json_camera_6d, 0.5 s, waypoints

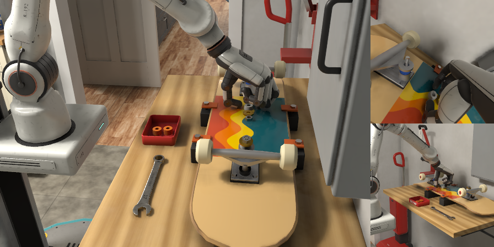R 177 -39 1095, 4 86 50, 99 5 -16, 19, tips 24 38 155, 24 95 156, 9 62 105, -14 57 94, -30 55 85. Base. Camera 573, -4 -87 -50
{"arm": {"position": [0.177, -0.039, 1.095], "rotation": [0.168, -0.502, 0.849, 0.985, 0.053, -0.164], "gripper": 0.019, "thumb": [0.024, 0.038, 0.155], "index": [0.024, 0.095, 0.156], "middle": [0.009, 0.062, 0.105], "ring": [-0.014, 0.057, 0.094], "little": [-0.030, 0.055, 0.085]}, "base": [0.000, 0.000, 0.000]}

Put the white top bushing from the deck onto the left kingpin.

{"arm": {"position": [0.177, -0.039, 1.094], "rotation": [0.169, -0.501, 0.849, 0.985, 0.054, -0.165], "gripper": 0.011, "thumb": [0.024, 0.043, 0.155], "index": [0.025, 0.089, 0.156], "middle": [0.009, 0.062, 0.106], "ring": [-0.015, 0.057, 0.094], "little": [-0.030, 0.055, 0.084]}, "base": [0.000, 0.000, 0.000]}
